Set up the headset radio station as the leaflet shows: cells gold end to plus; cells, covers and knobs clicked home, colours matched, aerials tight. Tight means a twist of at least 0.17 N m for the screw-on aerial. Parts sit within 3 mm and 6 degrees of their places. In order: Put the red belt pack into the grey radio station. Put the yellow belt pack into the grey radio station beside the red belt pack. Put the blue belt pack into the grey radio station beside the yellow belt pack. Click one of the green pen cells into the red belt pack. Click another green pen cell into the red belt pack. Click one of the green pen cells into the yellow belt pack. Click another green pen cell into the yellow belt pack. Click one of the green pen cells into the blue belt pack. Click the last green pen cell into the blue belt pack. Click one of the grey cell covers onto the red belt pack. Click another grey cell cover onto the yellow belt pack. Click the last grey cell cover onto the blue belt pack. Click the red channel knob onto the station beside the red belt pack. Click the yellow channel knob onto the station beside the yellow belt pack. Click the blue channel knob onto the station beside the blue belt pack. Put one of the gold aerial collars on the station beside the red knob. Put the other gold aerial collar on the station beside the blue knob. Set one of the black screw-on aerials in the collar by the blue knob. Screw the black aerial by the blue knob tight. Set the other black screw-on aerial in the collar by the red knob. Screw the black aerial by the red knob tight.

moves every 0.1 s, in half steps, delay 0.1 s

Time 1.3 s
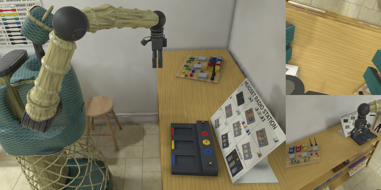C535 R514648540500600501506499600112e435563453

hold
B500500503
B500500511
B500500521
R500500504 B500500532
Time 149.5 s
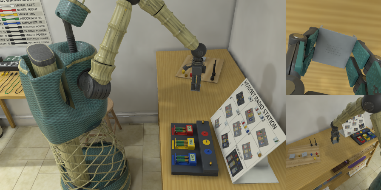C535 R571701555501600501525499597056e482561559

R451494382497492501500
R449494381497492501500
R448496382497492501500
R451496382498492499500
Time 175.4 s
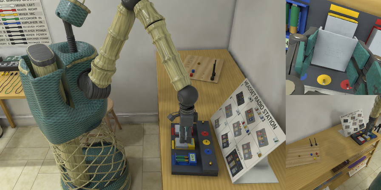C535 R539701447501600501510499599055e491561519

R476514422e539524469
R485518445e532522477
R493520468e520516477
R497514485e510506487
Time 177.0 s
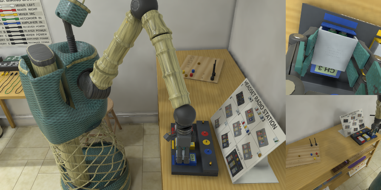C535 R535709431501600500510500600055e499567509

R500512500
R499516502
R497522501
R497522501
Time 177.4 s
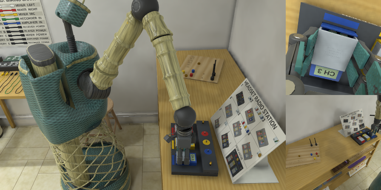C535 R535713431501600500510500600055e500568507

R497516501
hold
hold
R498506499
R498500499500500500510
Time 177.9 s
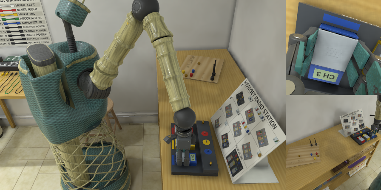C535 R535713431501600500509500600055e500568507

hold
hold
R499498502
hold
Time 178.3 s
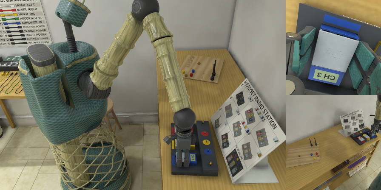C535 R535713431501600500510500600066e500568507

hold
hold
R499484502
R500468504e493492524
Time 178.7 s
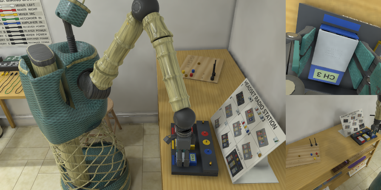C535 R535712431501600500509500600066e499567508

R502454517e489486540
R508450535e485484554
R515456562e484484572
R519466587502500501465e485486586
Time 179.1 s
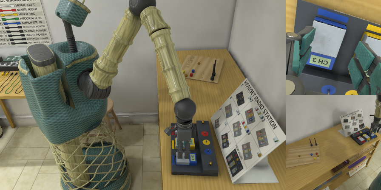C535 R537703439501600500510500600066e496564519

R524478606e486490593
R527490617500498500500e486496596
R528498620e487500594
R528502620e487504591
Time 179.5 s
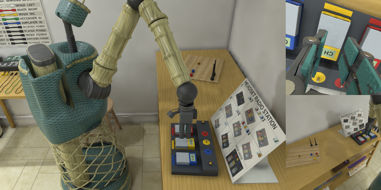C535 R542700463501600499509501600031e493563541

R528504620e484506588
R530504621e480510588
R529502623502498501500e478512587
R527502622e476514586
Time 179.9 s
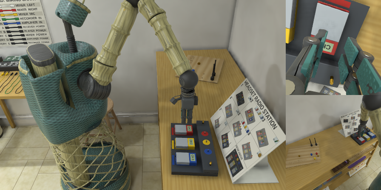C535 R548701489501600499508501600031e489565561

R528502620e475516583
R530502621e472518581
R531502619e471520578
R530502621503498499500e471524574
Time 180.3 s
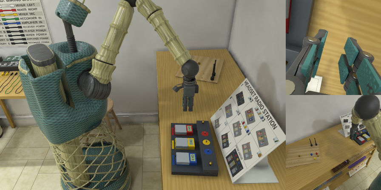C535 R554701515500600499508501600031e483570580

R530502621e469516558
R528504620e467490513
R531502619e470478485
R531500619503498499500e478480483
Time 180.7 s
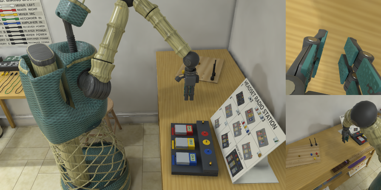C535 R560702541500600499507501600031e476570587

R531502622e485488489
R530502624e492492493
R530502621e500496493
R530500621503498499500e506500494
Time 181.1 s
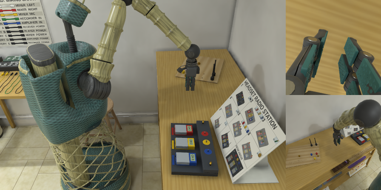C535 R566703568500600499506501600031e473569588

R531502622e513502494
R531502622e517508503
R530502621e521512503
R530502621e527514502
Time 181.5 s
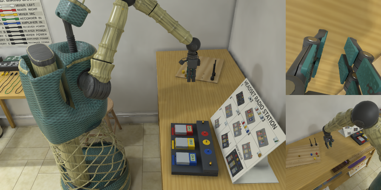C535 R572703594500600499506501600031e476572589

R531504615500498500500e530520508
R529508609e533524510
R523514596e533522507
R518518577
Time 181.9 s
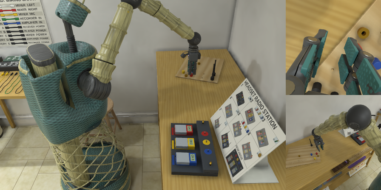C535 R577705617500600498505502600031e483577592

R514522552
R510526531503500499500
R504516514
R501504503
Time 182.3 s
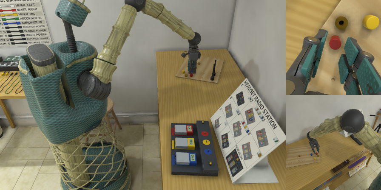C535 R579710625500600499505501600031e486582596

hold
hold
R497510501
R495518501500502500500e511502493
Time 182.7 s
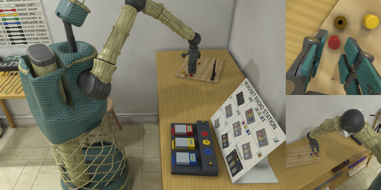C535 R579711625500600500505500600031e486582596

R496522502e518502485
R500520500e518502485
R501518498e514504492
R497516501
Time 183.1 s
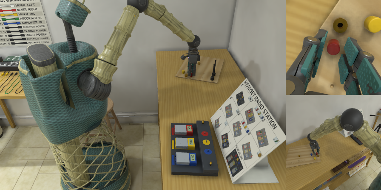C535 R579715625500600500506500600031e490582593

R499510502
hold
R500498500
R498498499501500498478
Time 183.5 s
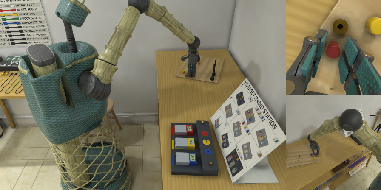C535 R578716625500600500506500600031e491583594

hold
hold
hold
hold
hold
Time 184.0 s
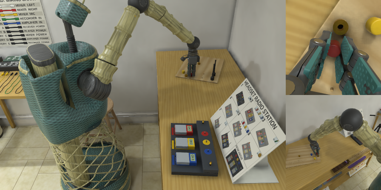C535 R578716625500600500506500600019e490582593

R500486500
R499470497
R498456483
R497454461500502500500
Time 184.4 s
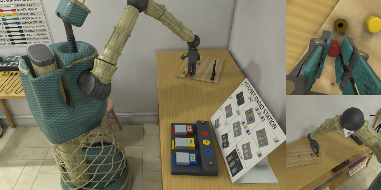C535 R578711624501600500506500600019e488580591

R495458433499504502500
R493466408499506502500
R491476391500510500500
R490484381500512500500
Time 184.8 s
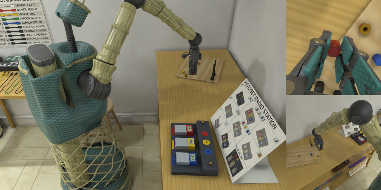C535 R577704606500600500510500599019e485572581

R490488377499514502500
R491492379499514502500
R489492378497514501500
R490492377498514499500
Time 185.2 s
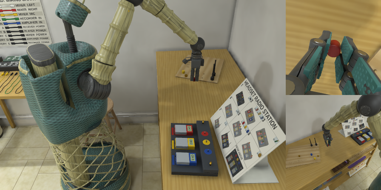C535 R575702579500600501520499598018e485565567

R490492377498516499500e496480451
R490492377497516501500e497484452
R492492378497514501500e499486449
R491492379500514500500e499486446
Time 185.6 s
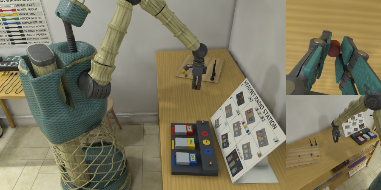C535 R574700552500600500531500595018e484561554

R492492378500514500500e500488444
R490492377497514501500e501490445
R491492379497514501500e500492447
R491490379498514499500
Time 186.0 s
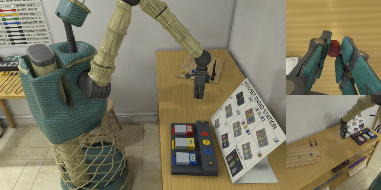C535 R572699526500600501541499591018e485559541

R490490377498514499500
R490492377497514501500
R492492378497514501500
R492492378497514501500
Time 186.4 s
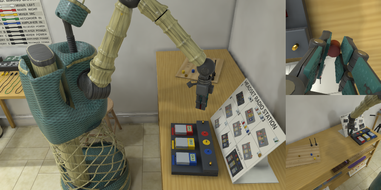C535 R570697499500600501550499586018e485558527

R492494382498514499500
R493498388498512499500e521510475
R495504405497508501500e526514487
R496510424497504501500e529516489
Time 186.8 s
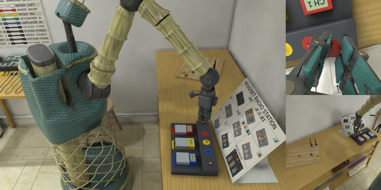C535 R568697475500600501558499582018e489560518

R494518446e531518502
R497522466e528514500
R501516487e517510498
hold
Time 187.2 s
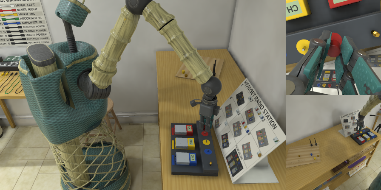C535 R568701467500600500558500581018e494563517

R500498500
hold
hold
hold
R498508503496500495500
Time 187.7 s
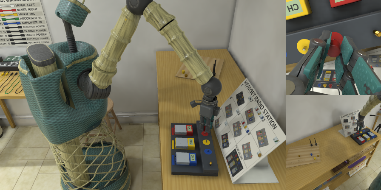C535 R568701467500600500558500581018e494563518

R497518505493500492500
R498520503495500493500
R499518502
R500516500
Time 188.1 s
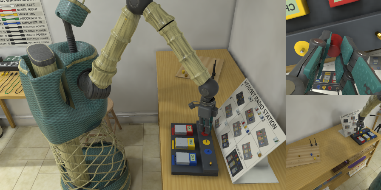C535 R568705467505600497558500581018e494563518

R499514502
R499512502
R497512501
hold
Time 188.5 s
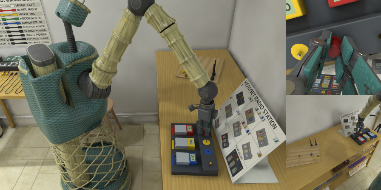C535 R568708467505600497558500581018e496564517

hold
hold
R500504500
R500500500500500500512
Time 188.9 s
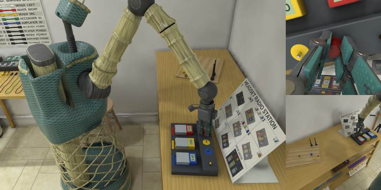C535 R568708467505600497558500581018e496564517

hold
hold
hold
hold
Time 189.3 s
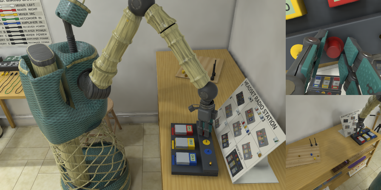C535 R568708467505600497558500581030e496564517

hold
R499484502
R498468503
R498452515
R498446531
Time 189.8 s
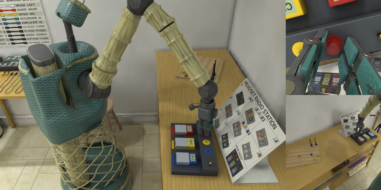C535 R568704468505600497558500581030e492562520

R498450559500504500500
R499462585502506501500
R500478608501510503500
R501494618501512503500
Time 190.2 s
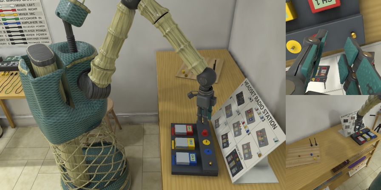C535 R568694482505600497561499579030e486558535

R500504625502514501500
R498508624502516501500
R498508624502516501500
R500508625502516501500e483516594
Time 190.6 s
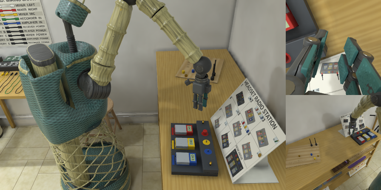C535 R567695509503600496569500572030e482560556

R500508625502516501500e481520593
R500508625503516499500e477522588
R499510622504514500500
R500508625503514502500
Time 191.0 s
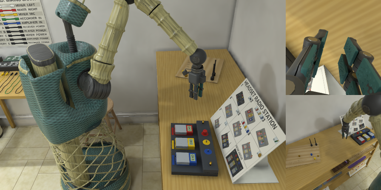C535 R567697536503600497577500564030e477565576

R500508625502516501500e474522568
R500510625503516499500e475510539
R500508625504516500500e482500511
R502508621504516500500e490496497
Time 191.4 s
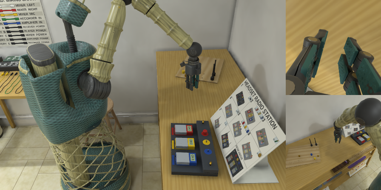C535 R566699562502600497584500554030e472568587

R503508624503516499500e496494495
R501508627502514501500e502498497
R500506625503514502500e507502500
R501508623504516500500e516502488
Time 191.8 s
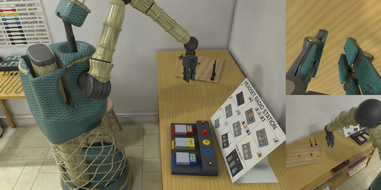C535 R566701589500600497590501545030e471569588

R503508624503516499500e522502490
R501508623503516499500e523510500
R500510620504514500500e527516506
R500514613504510500500e529520510
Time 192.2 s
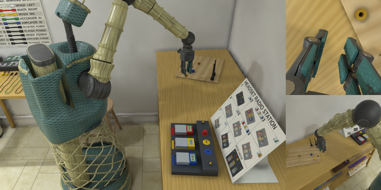C535 R566703616500600498594500533030e475572589

R502518596503508499500e531520511
R501522579e523524520
R501526554e516522521
R500526532e521516508
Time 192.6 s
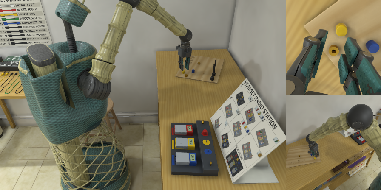C535 R566707635500600499596500529030e480577594

R501516514e517506494
hold
hold
hold
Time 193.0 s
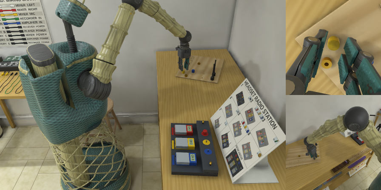C535 R566710638500600500596500529030e482578594

R502518501
R503536499
R502534501
R500520500
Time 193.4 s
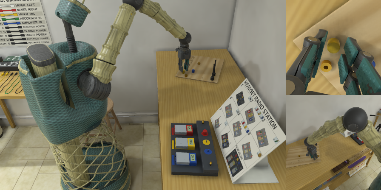C535 R566715638500600500596500529030e485580595

hold
hold
hold
R499500502500500500479
